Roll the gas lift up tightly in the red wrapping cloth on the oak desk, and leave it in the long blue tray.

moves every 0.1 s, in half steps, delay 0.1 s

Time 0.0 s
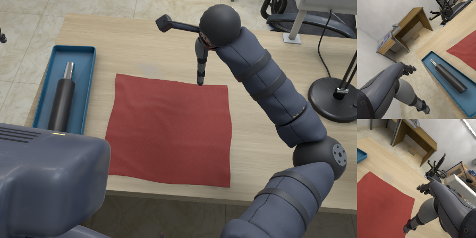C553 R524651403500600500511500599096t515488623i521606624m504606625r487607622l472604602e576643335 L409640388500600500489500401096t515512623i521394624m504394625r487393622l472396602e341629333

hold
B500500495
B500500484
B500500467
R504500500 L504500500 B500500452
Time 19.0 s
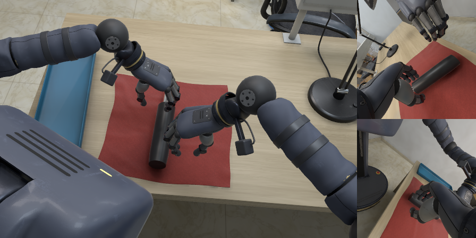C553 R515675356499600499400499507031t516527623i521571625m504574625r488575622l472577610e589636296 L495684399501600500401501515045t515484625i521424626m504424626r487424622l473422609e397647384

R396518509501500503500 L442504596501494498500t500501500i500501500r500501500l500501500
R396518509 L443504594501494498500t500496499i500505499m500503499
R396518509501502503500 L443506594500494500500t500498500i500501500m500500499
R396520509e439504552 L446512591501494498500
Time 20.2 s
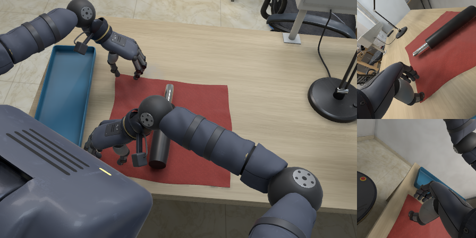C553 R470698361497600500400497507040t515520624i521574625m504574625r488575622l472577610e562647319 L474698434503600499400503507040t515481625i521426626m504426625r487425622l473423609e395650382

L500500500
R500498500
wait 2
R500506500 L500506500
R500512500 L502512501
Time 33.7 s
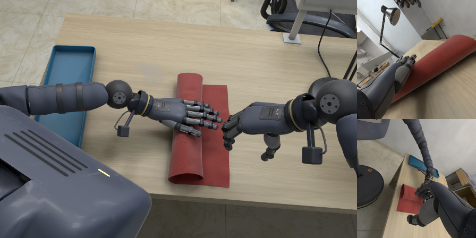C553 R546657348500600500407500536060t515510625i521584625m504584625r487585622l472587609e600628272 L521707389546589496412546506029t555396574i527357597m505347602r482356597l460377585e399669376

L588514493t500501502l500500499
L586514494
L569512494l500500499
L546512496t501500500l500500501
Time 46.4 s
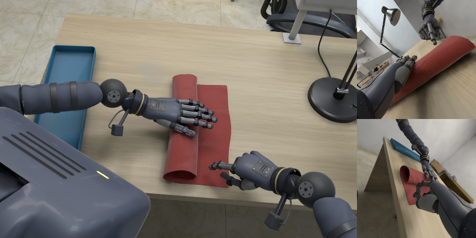C553 R547699350481596518428474564000t533578594i529610621m505540564r490538558l478537555e601650254 L515707389546589496411546506030t555397576i527357597m504347601r482355597l460378585e396668375

Lt501503503
hold
Lt501503503
R503504503 Lt502502502
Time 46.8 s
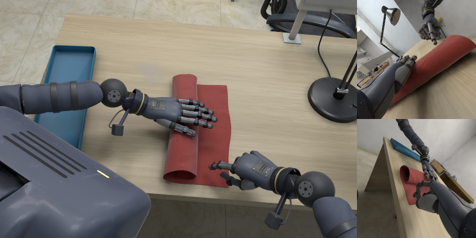C553 R547699350481597518428474564000t533578594i529610621m505540564r490538558l478537555e601650254 L515707390546589496411546506030t554397576i527357597m504347601r482355597l460378585e396668375

hold
R501502503 L499522497t503502502
Lt501502502
Lt501502502
hold
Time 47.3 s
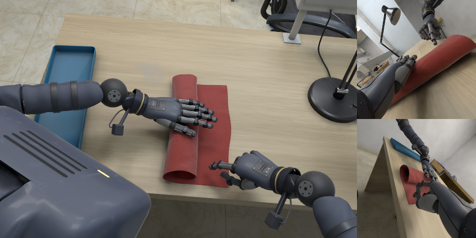C553 R547699350481597518428474564000t533578594i529610621m505540564r490538558l478537555e601651254 L515707390545589495411546505029t555396575i527357597m504347601r482355597l460378585e396668375

Lt501502503
Lt500502503
R500496500 L503520497
R501486498 L519522496t501502503
R501470496 L538522495t500502503e534504511
R501448492498498499500 L558524494
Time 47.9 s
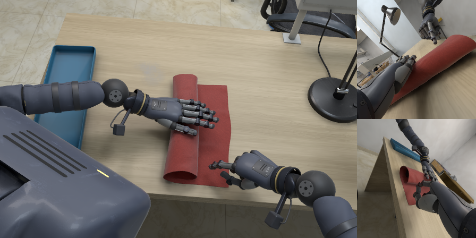C553 R547698350481597518428474564000t533578594i529610621m505540564r490538558l478537555e601650254 L517707389546589495411546506029t554396574i527357597m504347601r482355597l460378585e398668375

R502432490497494497500e508466497 L572524496t502502502
R505424491494488493500e507460509 L579528494506500502500t501501502
R509420493489480489500e505460526 L575530494506500502500
R510416495487474484500e503462537 L557530496t501501500
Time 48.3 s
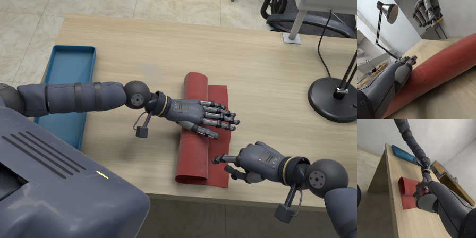C553 R548684347483597515424477561000t533578594i529610621m505540564r490538558l478537555e602643253 L532707388545589496411545506031t555397576i527357597m504347602r482355597l460378585e412669379

R510418495487470482500e500458545 L537524499t501501499
R508422497487472482500 L515510499t502500499
R508430497489476483500 L496494499t501500499
R506448496492480488500 L470476499t499498499
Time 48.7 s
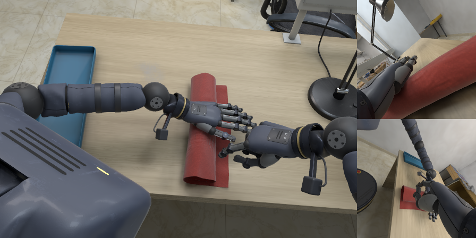C553 R550666345494600504411493546000t533578594i529610621m505540564r490538558l478537555e602634262 L541708388543590497410543506031t556398576i527357597m504347602r482355597l460378585e421668380

R501466496497488492500 L445466503t500499498
R499484497500494496500 L424478503t500499499
L419494503
L438500504
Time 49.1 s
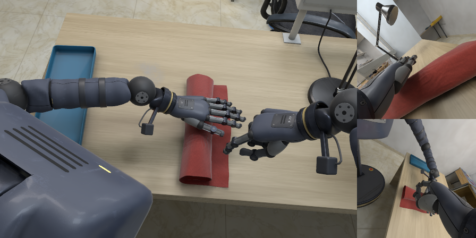C553 R551657344500600500407500536000t533578594i529610621m505540564r490538558l478537555e602630267 L530703388544590498410544507030t556397575i527357597m504347602r482355597l460378585e409666380

R502502501 L463502501
L485502501
L496502500
hold
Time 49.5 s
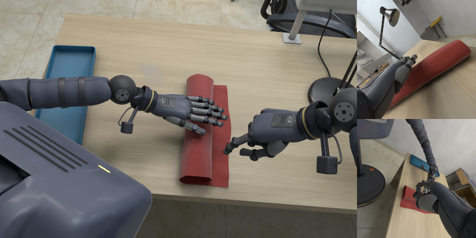C553 R551657344500600500407500536000t533578594i529610621m505540564r490538558l478537555e602630268 L520703389544590498411545507030t556396575i527357597m504347602r482355597l460378585e400665378

hold
L500500500
hold
R499498497
R497498497
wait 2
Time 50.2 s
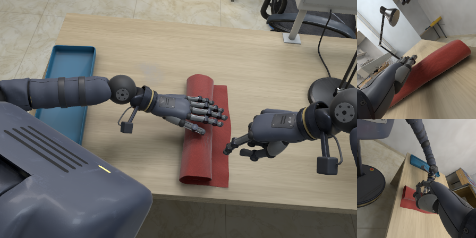C553 R551657344500600500407500536000t533578594i529610621m505540564r490538558l478537555e602630267 L520703389544590498411544507030t556396575i527357597m504347602r482355597l460378585e400665378

L484504502
L471508504499500497500
L478522502
L494532500
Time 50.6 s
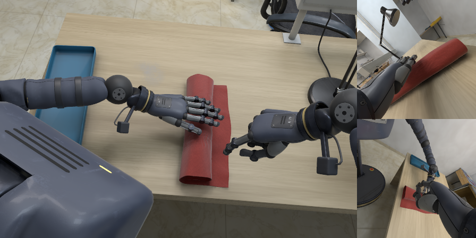C553 R551657344500600500407500536000t533578594i529610621m505540564r490538558l478537555e602630267 L517704389545589497411545507030t556396575i527357597m504347602r482355597l460378585e397665377

L515524499
L535510498
L560504495l500500501
L581504495
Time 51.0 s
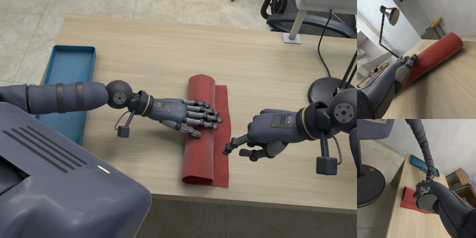C553 R551657344500600500407500536000t533578594i529610621m505540564r490538558l478537555e602630267 L520708389546589497411546506029t556396573i527357597m504347602r482355597l460378585e400668376

L595506493t500501502
L596508494e594504512
L595508493
L589506496t501502502
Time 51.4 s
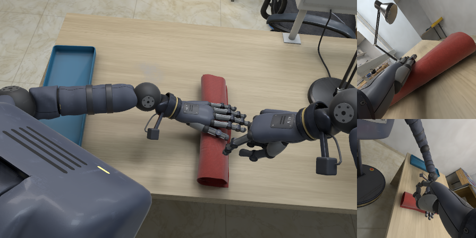C553 R551657344500600500407500536000t533578594i529610621m505540564r490538558l478537555e602630267 L539707388546589496411546506029t556396574i527357597m504347602r482355597l460377585e418670379

L570512497
L546512496t499500501
L522498498
L507482498502500501500
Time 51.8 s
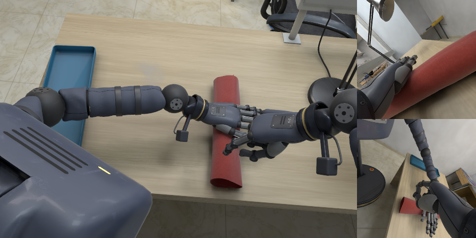C553 R551657344500600500407500536000t533578594i529610621m505540564r490538558l478537555e602630267 L554707387545589496411545506030t557397575i527357597m504347602r482355597l460377586e433670378

L496456499502500507500t498499499
L487436495502502516500t501500499
L476432489504506529500t500499499
L469438486503508542500
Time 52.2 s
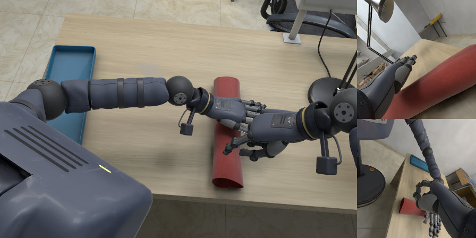C553 R551657344500600500407500536000t533578594i529610621m505540564r490538558l478537555e602630267 L554699386539592497408539508029t555396575i527357597m504347602r482355597l460377586e434664381

L468444488504506545500e527418525
L473452487506506541500t501500500
L480464490504506529500t499500500
L488476493501504520500
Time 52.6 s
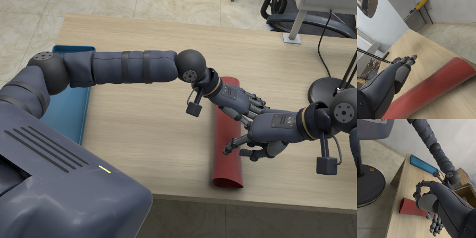C553 R551657344500600500407500536000t533578594i529610621m505540564r490538558l478537555e602630267 L546687384509600500401509513029t556396574i527357597m504347602r482355597l460377586e439648387

R500500500 L493488497
L498496499501500503500
hold
hold
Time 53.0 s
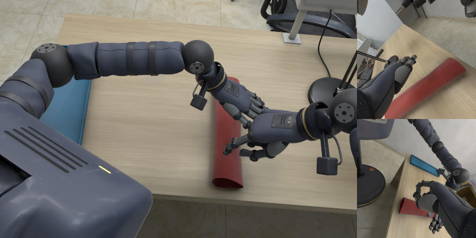C553 R551657344500600500407500536000t533578594i529610621m505540564r490538558l478537555e602630267 L544684383500600500401500515029t555396574i527357597m504347602r482355597l460377586e441644387

L500500500t501500500
Lt511507504i499504506m500502503r500500501
Lt523532520i497516516m500513512r501506506l501501501
Lt514562539i496526522m500524518r503515514l503504505
Lt481586546i496532521m500537519r504525518l507510511
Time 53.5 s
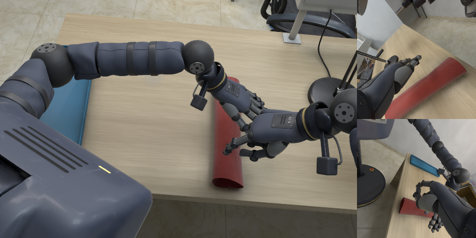C553 R551657344500600500407500536000t533578594i529610621m505540564r490538558l478537555e602630267 L544684383500600500401500515037t572412585i525366607m504354609r483358601l461378586e441644387

Lt442588532i497523513m500533513r504529517l509513512
Li498513506m500522506r502519510l508514511
Lt469530500m500510502r501514506
Lt486511497l502503502
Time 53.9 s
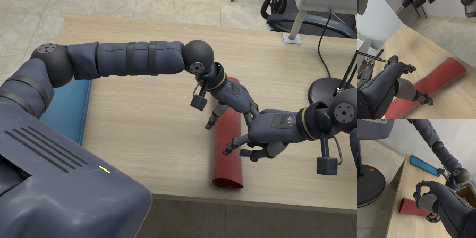C553 R551657344500600500407500536000t533578594i529610621m505540564r490538558l478537555e602630267 L544684383500600500401500515096t523505625i521393624m504391625r487388620l471395601e441644387

L500502500t494501500i500504502m499506500r500508501l501502501
L500512500t495494501i500503501m500502500l501500500
L503526499t498498501m500503500r500503500
L503538499t499496501i500502501r500501500
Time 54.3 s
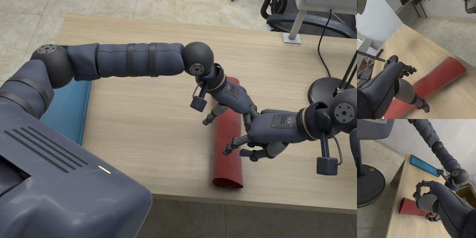C553 R551657344500600500407500536000t533578594i529610621m505540564r490538558l478537555e602630267 L544685383500600500401500515096t515508624i521398625m504396626r487397621l473401605e441645387

L503544499t500493502i500503501m500502500
L503548499t500499501i500499500m500499500
L503548499t500504499m500501500
L503542499
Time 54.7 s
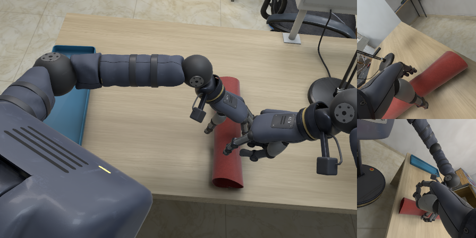C553 R551657344500600500407500536000t533578594i529610621m505540564r490538558l478537555e602630267 L544695382500600500401500515090t515504625i521400626m504397626r487397622l473400605e442649386

L502530501
L502516501
L500504500
hold
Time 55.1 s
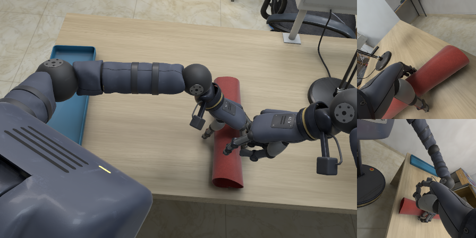C553 R551657344500600500407500536000t533578594i529610621m505540564r490538558l478537555e602630267 L545701383500600500401500515095t515509624i521399626m504398626r487397622l473400605e442653385

Lt500495501i500501500m500503500r500504500l500504502
Lm500504500r500505500l500505502
Lt500495500r500505500
Lt500497500m500504500r500505500l500505502
Lt500498499m500504499r500505500l499506502
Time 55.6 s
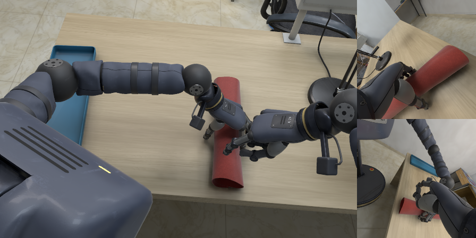C553 R551657344500600500407500536000t533578594i529610621m505540564r490538558l478537555e602630267 L545701383500600500401500515086t515504625i520404627m504401626r487402622l473407608e442653385

Lt500497500m500504500r500505500l499506501
Lt500496500i501492498m500505500r500505500l499503500
Lt500495500m500505500r500505500l500500499
Lm500505500r500505500l499497498
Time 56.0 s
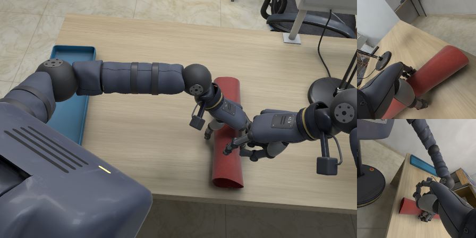C553 R551657344500600500407500536000t533578594i529610621m505540564r490538558l478537555e602630267 L545701383500600500401500515081t515500625i521403627m504406625r487408622l473417611e442653385

L500500500t500496500i500497499m500505500r500505500l499497498
Lt500496500m500505500r500505500l499497498
Lt500496500m500505500r500505500l499492498
Lt500496500m500505500r500505500
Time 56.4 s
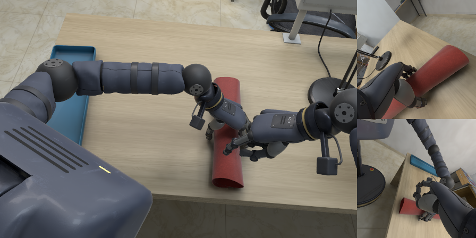C553 R551657344500600500407500536000t533578594i529610621m505540564r490538558l478537555e602630267 L545701383500600500401500515076t515495625i521397625m504412625r487414621l473418611e442653385

Lt500496500m500505500r500505500
Lt500496500m500505500r500505500
Lt500496500m500505500r500505500
Lt500496500m500505500r500505500
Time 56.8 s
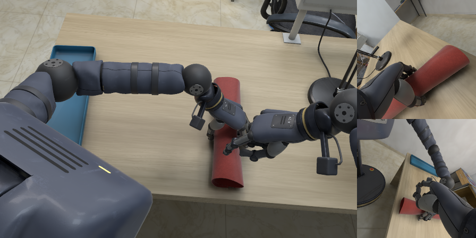C553 R551657344500600500407500536000t533578594i529610621m505540564r490538558l478537555e602630267 L545701383500600500401500515068t515491625i521397625m504418625r487420622l472410609e442653385

Lm500505500r500505500
Lt500497500m499505500r500505500
Lt500497500m499505500r500505500
Lt500497500m500505500r500505500
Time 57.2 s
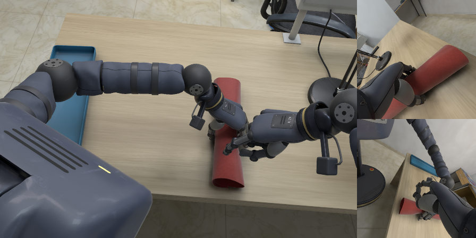C553 R551657344500600500407500536000t533578594i529610621m505540564r490538558l478537555e602630267 L545701383500600500401500515062t515487625i521397625m504424625r487425622l472410609e442653385

Lt500497500m500505500r500506500
Lm500506500r500506500
Lt500496500m500506500r500506499
Lt500501500m500507499r501507499
